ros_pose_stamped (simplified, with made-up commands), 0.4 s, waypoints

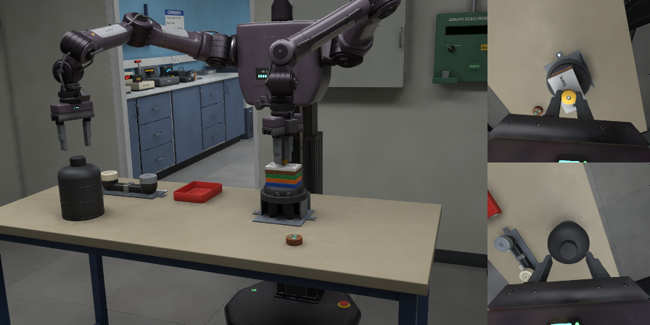R 585 -457 214, 1 0 -100, 94 -34 0, 65. L 424 119 168, 0 0 -100, -88 48 0, 26. Base. Camera 1794 585 501, -90 -38 -23, -38 92 -3
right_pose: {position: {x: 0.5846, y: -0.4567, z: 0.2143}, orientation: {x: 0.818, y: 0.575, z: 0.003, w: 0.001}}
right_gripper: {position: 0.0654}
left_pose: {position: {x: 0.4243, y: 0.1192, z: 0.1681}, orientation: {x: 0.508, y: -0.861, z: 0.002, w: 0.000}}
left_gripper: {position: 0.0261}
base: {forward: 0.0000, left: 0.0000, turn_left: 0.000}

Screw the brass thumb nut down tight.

right_pose: {position: {x: 0.5844, y: -0.4568, z: 0.2140}, orientation: {x: 0.818, y: 0.575, z: 0.003, w: 0.001}}
left_pose: {position: {x: 0.4237, y: 0.1202, z: 0.1675}, orientation: {x: 0.265, y: -0.964, z: 0.001, w: 0.002}}
left_gripper: {position: 0.0411}
